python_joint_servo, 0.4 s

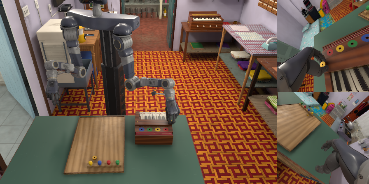R joints -34 10 32 113 12 -89 -26, 439 -119 998, 0 0 -100, 86 50 0, 64, tips 15 7 125, 24 86 125, 6 86 125, -10 40 66, -22 39 59. L joints 72 20 5 86 21 -78 -38, 274 617 936, 0 -1 -100, -80 -60 1, 14, tips 20 -35 124, 23 -62 124, 4 -65 125, -11 -43 56, -22 -42 51. Torso joints 709. Base. Camera 1336 857 1890, -76 -32 -56, -39 92 0
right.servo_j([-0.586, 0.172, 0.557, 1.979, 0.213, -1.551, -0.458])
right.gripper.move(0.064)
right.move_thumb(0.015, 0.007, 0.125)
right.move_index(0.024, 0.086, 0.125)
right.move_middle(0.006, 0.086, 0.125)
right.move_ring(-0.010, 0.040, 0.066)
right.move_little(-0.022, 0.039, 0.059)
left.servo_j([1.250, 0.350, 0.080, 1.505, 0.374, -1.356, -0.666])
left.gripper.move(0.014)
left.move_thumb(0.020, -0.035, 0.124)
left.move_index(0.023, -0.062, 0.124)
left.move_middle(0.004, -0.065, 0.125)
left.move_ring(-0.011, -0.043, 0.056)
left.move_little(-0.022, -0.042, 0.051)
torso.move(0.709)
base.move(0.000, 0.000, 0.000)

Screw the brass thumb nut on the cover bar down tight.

right.servo_j([-0.588, 0.175, 0.555, 1.978, 0.209, -1.552, -0.456])
right.move_thumb(0.015, 0.008, 0.125)
right.move_ring(-0.010, 0.040, 0.065)
right.move_little(-0.021, 0.039, 0.059)
left.servo_j([1.256, 0.353, 0.079, 1.487, 0.393, -1.351, -0.705])
left.gripper.move(0.000)
left.move_thumb(0.011, -0.060, 0.112)
left.move_index(0.023, -0.055, 0.121)
left.move_middle(0.005, -0.051, 0.119)
left.move_ring(-0.011, -0.044, 0.055)
